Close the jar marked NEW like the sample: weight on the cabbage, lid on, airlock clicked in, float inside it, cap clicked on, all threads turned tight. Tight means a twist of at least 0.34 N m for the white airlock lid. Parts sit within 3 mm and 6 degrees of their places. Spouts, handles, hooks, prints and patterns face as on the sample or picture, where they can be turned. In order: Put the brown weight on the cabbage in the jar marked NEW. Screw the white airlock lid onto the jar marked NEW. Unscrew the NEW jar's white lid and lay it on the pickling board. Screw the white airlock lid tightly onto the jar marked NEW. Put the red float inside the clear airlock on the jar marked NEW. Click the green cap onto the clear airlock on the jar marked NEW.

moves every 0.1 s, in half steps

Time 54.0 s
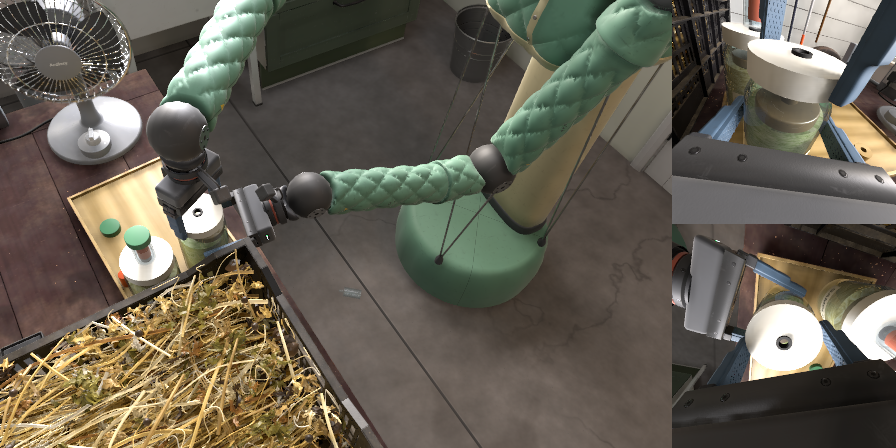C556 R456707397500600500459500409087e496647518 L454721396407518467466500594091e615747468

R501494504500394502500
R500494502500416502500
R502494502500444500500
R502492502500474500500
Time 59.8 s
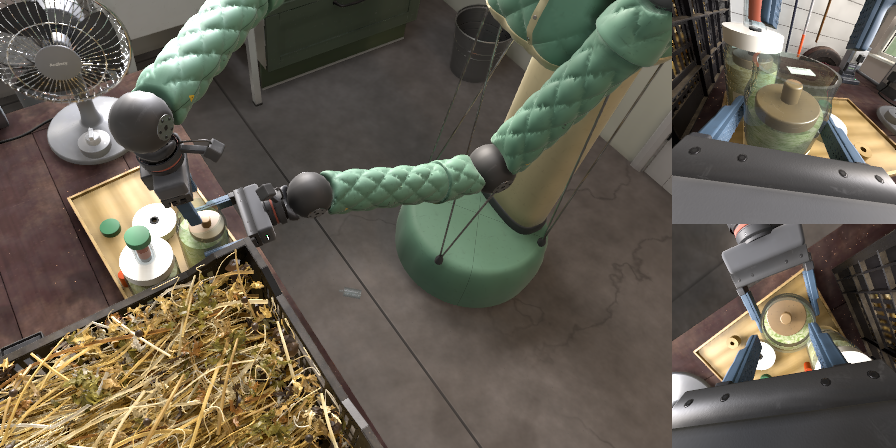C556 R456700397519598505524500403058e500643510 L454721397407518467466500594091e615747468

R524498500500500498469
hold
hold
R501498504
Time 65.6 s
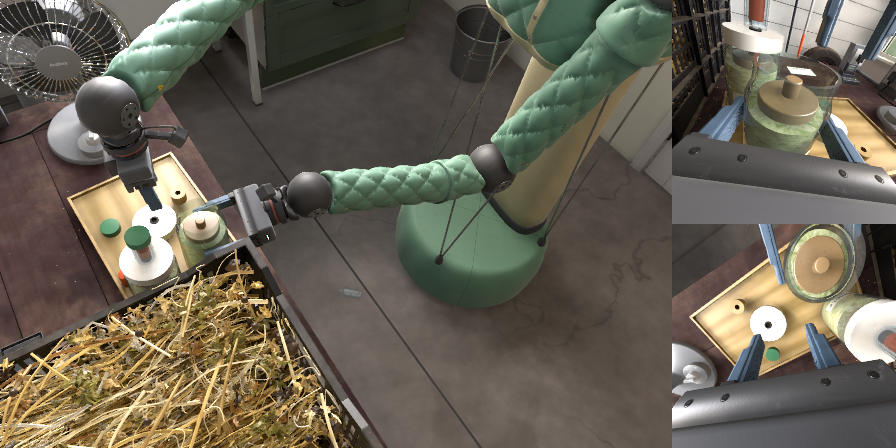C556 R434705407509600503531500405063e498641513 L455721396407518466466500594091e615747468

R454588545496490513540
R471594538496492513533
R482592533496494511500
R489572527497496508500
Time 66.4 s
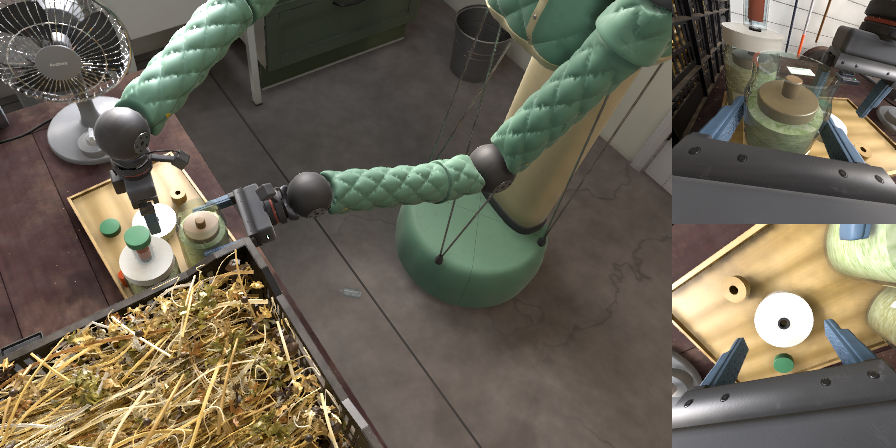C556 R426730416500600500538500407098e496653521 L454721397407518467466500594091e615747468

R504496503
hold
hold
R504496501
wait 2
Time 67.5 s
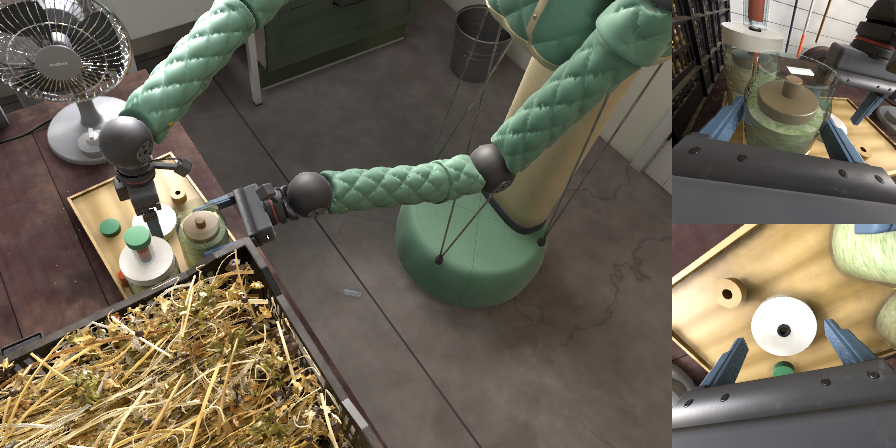C556 R427736416500600500538500407098e498656519 L454721397407518467466500594091e615747468

R506532503
R505524505
R505514505
hold
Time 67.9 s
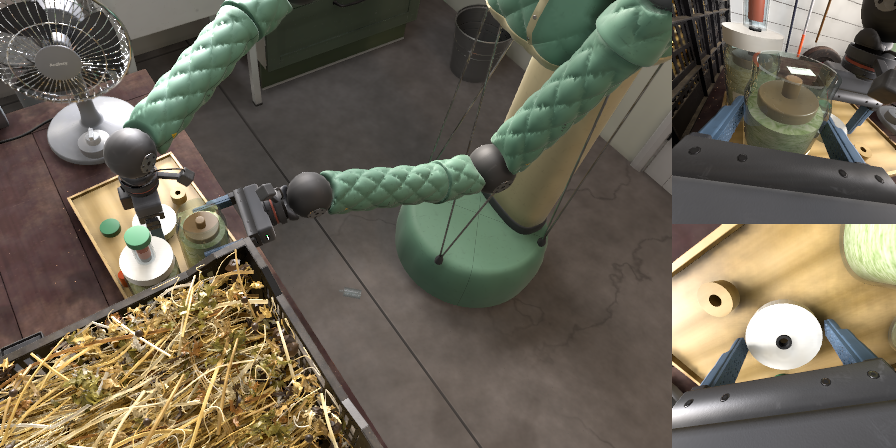C556 R427742416500600500538500407098e500659517 L454721397407518467466500594091e615747468

hold
R503494505498500500476
hold
hold
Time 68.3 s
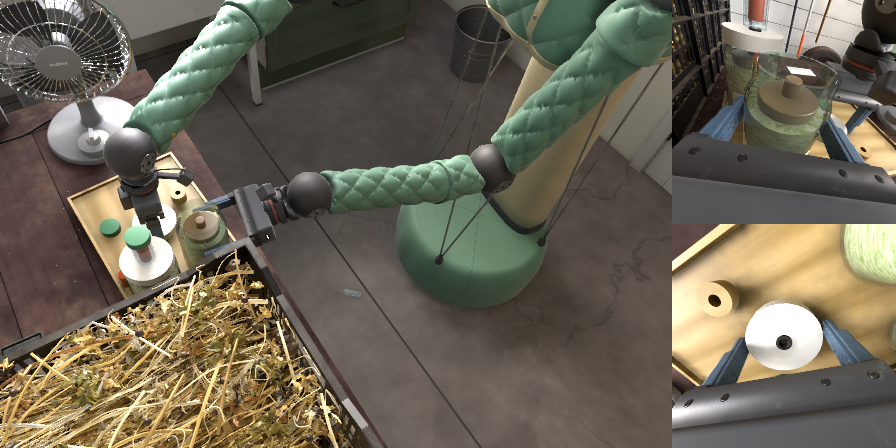C556 R427742416500600500538500407087e499659517 L454721397407518467466500594091e615747468

hold
R506490503
R504472503
R502448502
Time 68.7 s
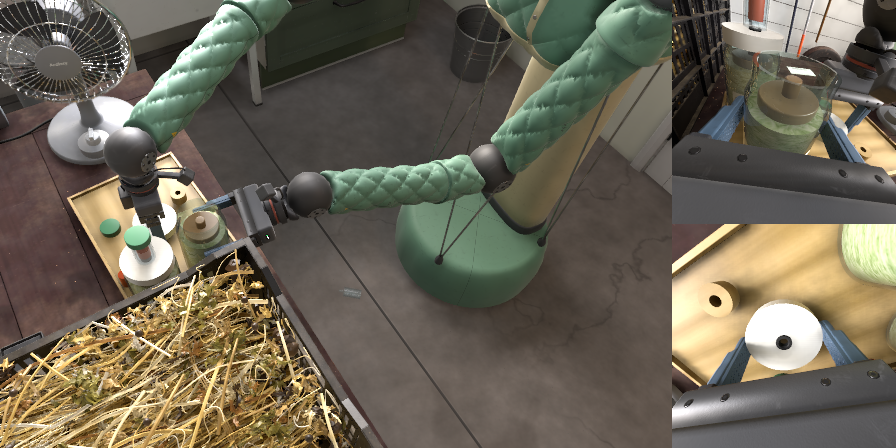C556 R427741415500600500538500407087e499658518 L454721397407518467466500594091e615747468

R502418502
R502398498
R505382495
R512384490e501458480
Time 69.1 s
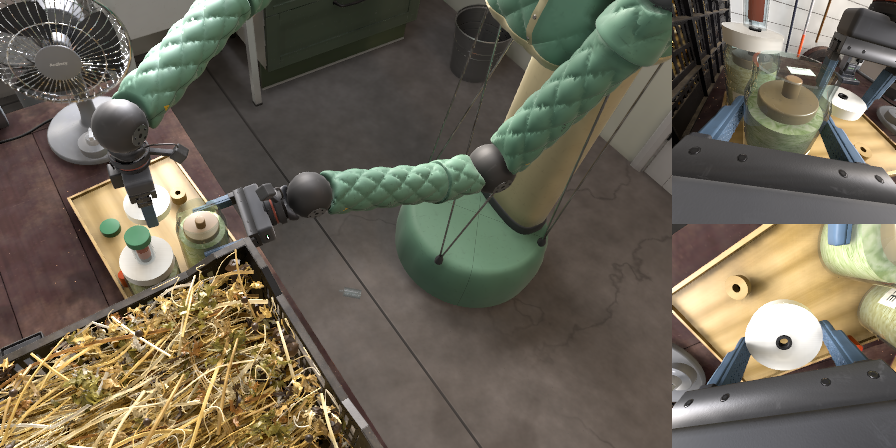C556 R427722415500600499538500407087e494649523 L454721397407518467466500594091e615747468

R528388480e504462476
R544398471e509468471
R562418458e515472462
R578442449
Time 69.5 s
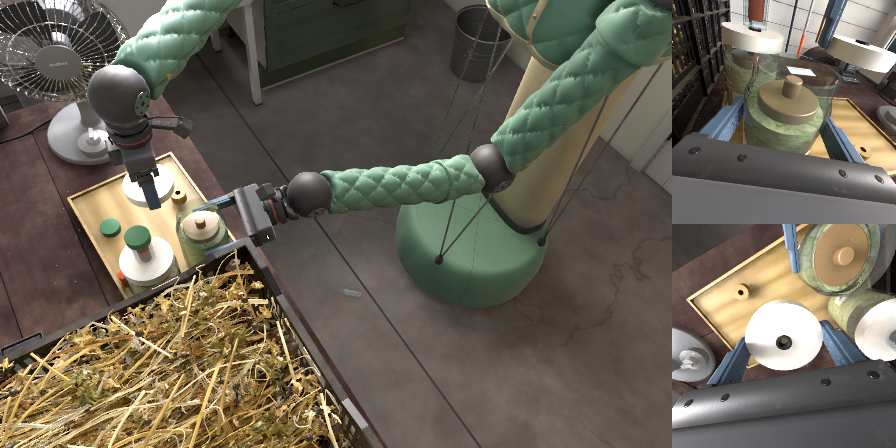C556 R435702409500600499538499407087e492641523 L454721397407518467466500594091e615747468

R583470441
R581492441
R565506454
R544506469
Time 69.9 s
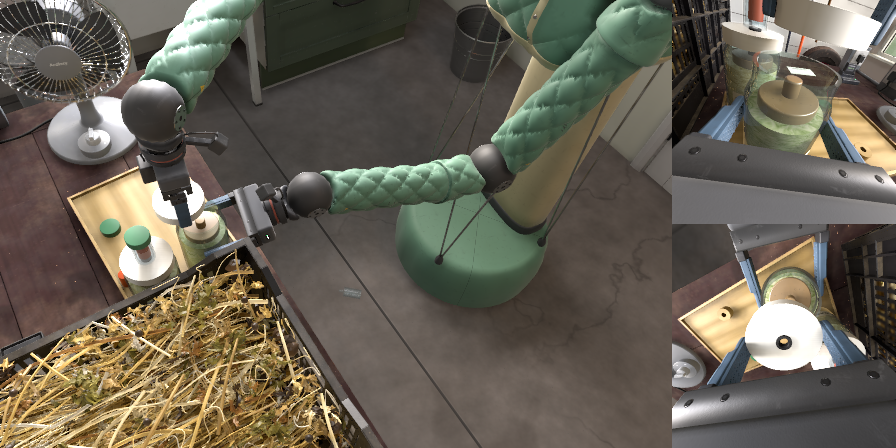C556 R450699397500600500538500407087e496640516 L454721397407518467466500594091e615747468

R520502487
R508498499
hold
hold
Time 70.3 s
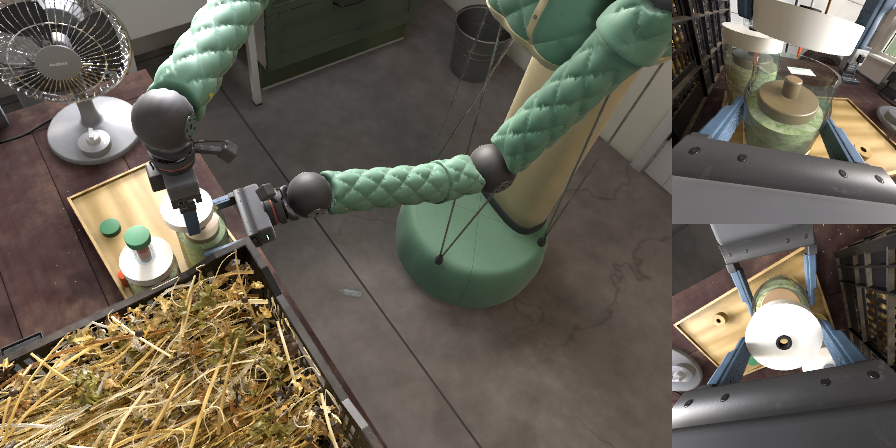C556 R453700395500600500538500407087e496641515 L454721396407518467466500594091e615747468

R515502509
R528510513
R524520512
R511524508
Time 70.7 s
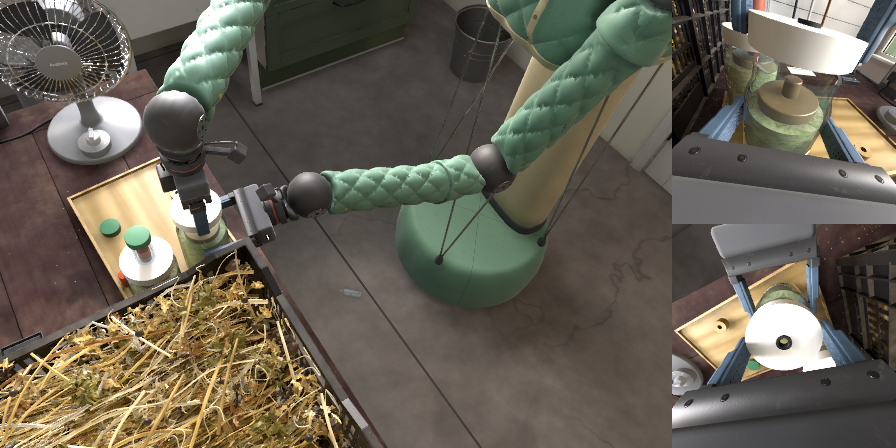C556 R456703397500600500538500407087e495643518 L455721396407518467466500594091e615747468

R504526503
R504522503
R502510502
hold
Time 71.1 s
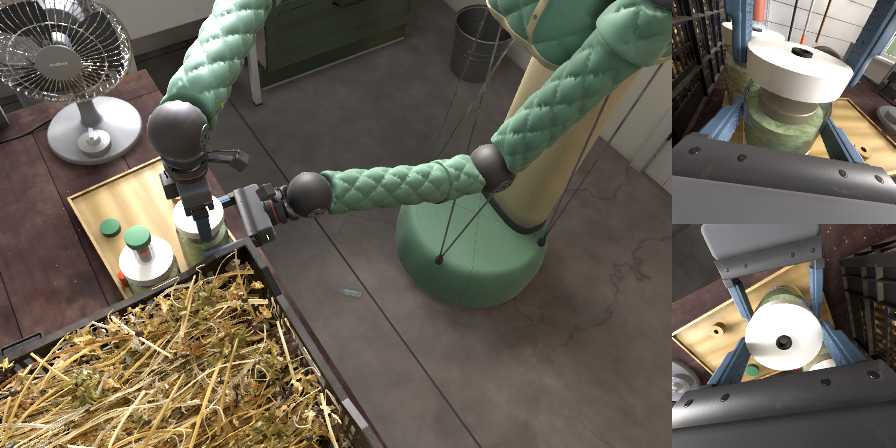C556 R456707397500600500538500407087e496645518 L455721396407518466466500594091e615747468

hold
R502500502500516500500
R502502502500536500500
R502502502500568500500
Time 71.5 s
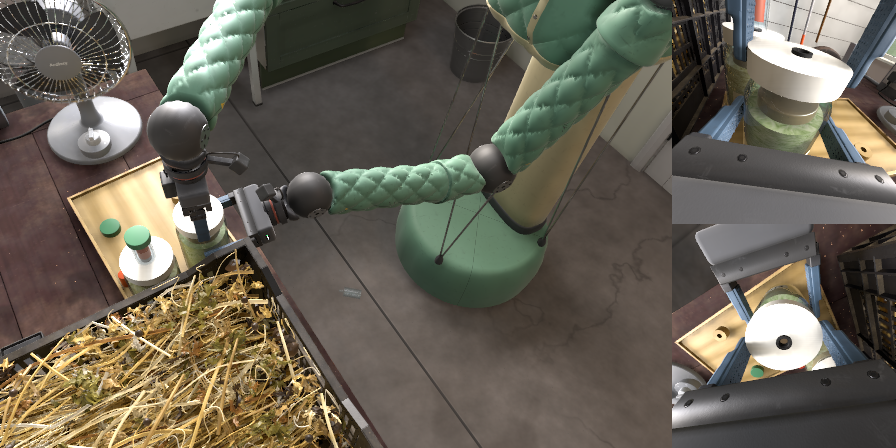C556 R456707397500600500527500404087e496645518 L454721396407518467466500594091e615747468

R502502502500596500500
R502502502500608500500e516520480
R502502502500612500500
R502502502500614500500
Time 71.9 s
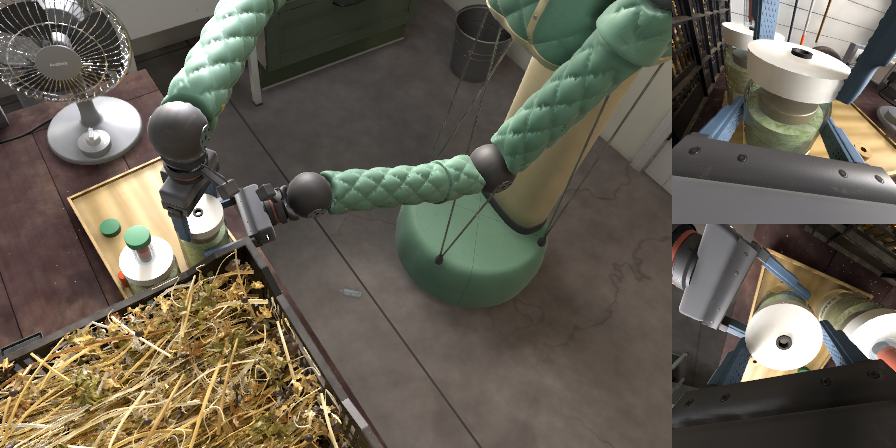C556 R456707397500600500456500410087e496648518 L454721396407518467466500594091e615747468

R502502502500612500500
R502502502500612500500
R504502503500612500500e518522481
R504502503498612500500
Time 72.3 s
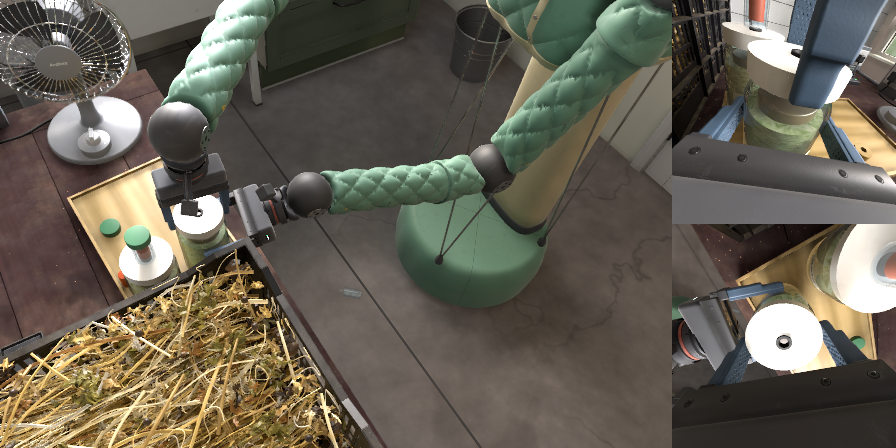C556 R456707397500600500405500468087e497650517 L454721396407518466466500594091e615747468

R504502503498614500500
R502502502498616500500
R502502502498612500500
R502502502498612500500
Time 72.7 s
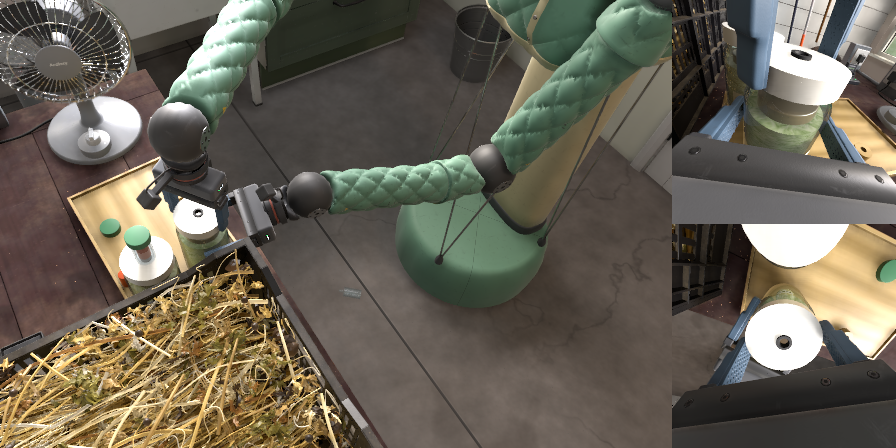C556 R456708397500600500411500546087e498653517 L455721396407518467466500594091e615747468

R502502502498614500500e518522479
R502502502498614500500
R502502502498614500500
R502502502498612500500
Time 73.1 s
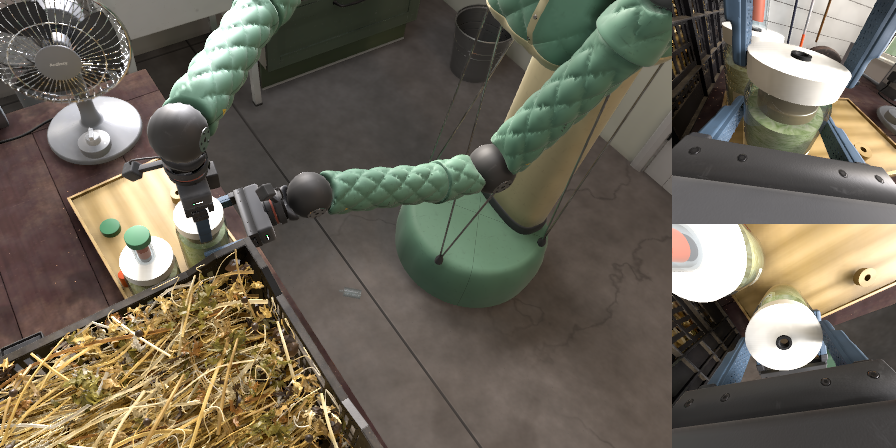C556 R456708397500600501472499596087e499656516 L454721396407518467466500594091e615747468

R502502502498612500500
R502502502498612502500
R502502502498612502500e520524481
R502502502498614502500
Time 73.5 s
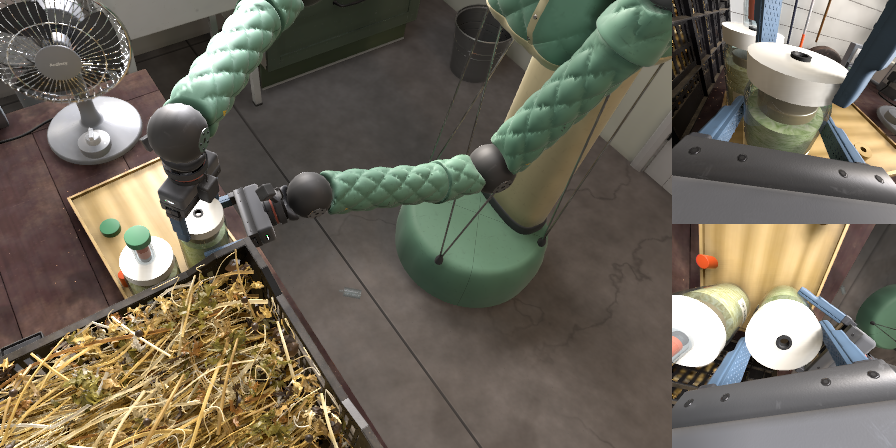C556 R456708397500600501549499587087e501660515 L454721396407518467466500594091e615747468

R502502502498612502500
R502502502498612502500
R502502502498606502500
R502500502498584502500
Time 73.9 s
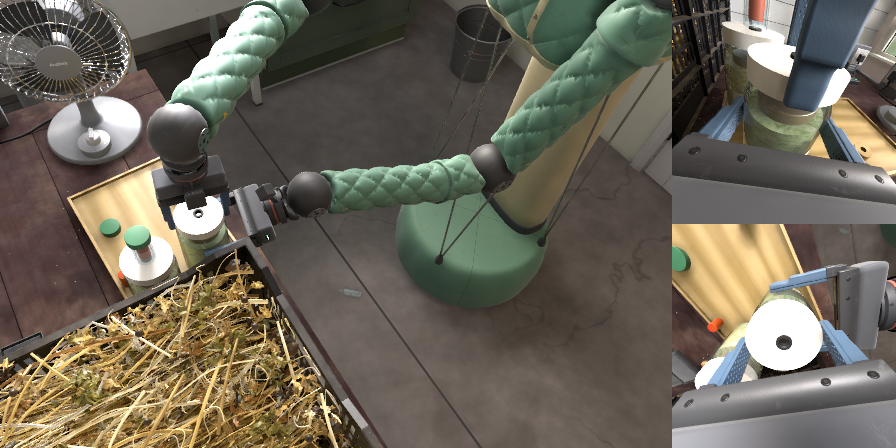C556 R456708397501600500596499526087e503663514 L454721396407518467466500594091e615747468

R502498502500554502500
R502498502500528502500
hold
hold
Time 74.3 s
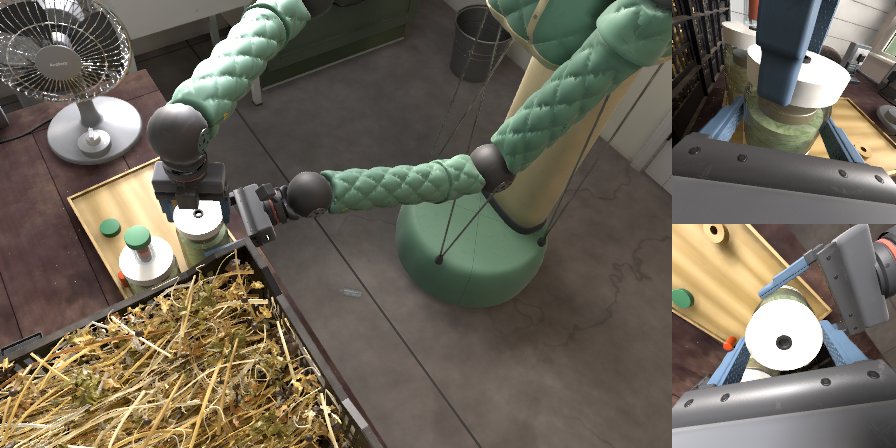C556 R456708397501600500600499501087e504664514 L455721396407518467466500594091e615747468

R502498502500500502510
R502498502500500502508
hold
hold
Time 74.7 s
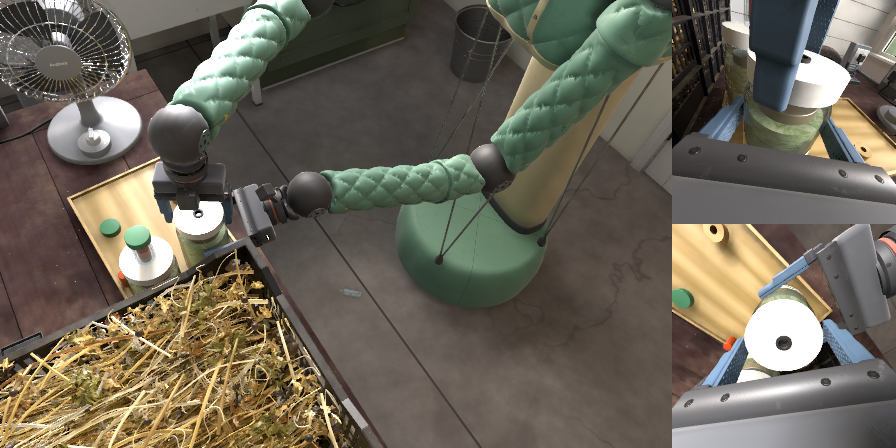C556 R456709397500600500600500501095e504665514 L454721396408518467466500594091e615747468

R501494504500492500500
R501494504500456500500
R502494502500416500500
R502496502498392500500e500482488
